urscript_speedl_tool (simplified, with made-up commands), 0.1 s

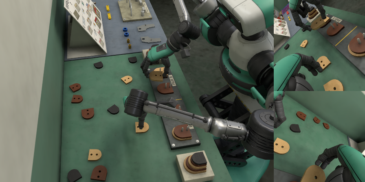R 64 675 764, -3 100 1, -100 -3 4, 50, tips 15 12 124, 24 77 126, 6 77 125, -10 42 60, -21 40 54. L 2 704 568, 0 100 1, 4 1 -100, 59, tips 15 -10 124, 24 -84 125, 7 -84 125, -10 -40 65, -21 -39 59. Camera 1624, -1 71 70, 100 1 0

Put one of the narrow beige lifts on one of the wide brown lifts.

right: speedl(in_tool([0.037, -0.096, 0.040, 0.03, 0.01, -0.56]), a=5)
right: rq_move(161)
right: set_thumb([0.000, 0.000, 0.000])
right: set_index([0.000, 0.000, 0.000])
right: set_middle([0.000, 0.000, 0.000])
right: set_ring([0.000, 0.000, 0.000])
right: set_little([0.000, 0.000, 0.000])
left: speedl(in_tool([0.001, 0.001, 0.075, 0.00, 0.00, 0.00]), a=5)
left: rq_move(99)
left: set_thumb([0.000, 0.000, 0.000])
left: set_index([0.000, 0.000, 0.000])
left: set_middle([0.000, 0.000, 0.000])
left: set_ring([0.000, 0.000, 0.000])
left: set_little([0.000, 0.000, 0.000])
